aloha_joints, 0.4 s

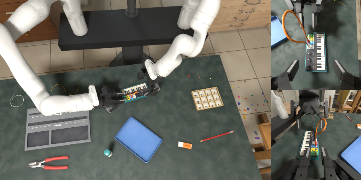R joints -29 74 -57 75 -7 61 105, 577 -103 872, -21 86 -47, 97 23 0, 27. L joints 6 38 -23 101 -23 28 73, 523 16 872, 11 -49 -87, -97 -23 1, 85. Camera 889 -64 1744, -37 4 -93, 8 100 1
[0.098, 0.661, -0.400, 1.757, -0.395, 0.485, 1.276, 1.00, -0.508, 1.290, -0.997, 1.305, -0.131, 1.059, 1.833, 0.31]

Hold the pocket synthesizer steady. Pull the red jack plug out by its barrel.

[0.129, 0.717, -0.400, 1.753, -0.393, 0.425, 1.275, 1.00, -0.479, 1.304, -0.996, 1.332, -0.131, 1.000, 1.835, 0.31]
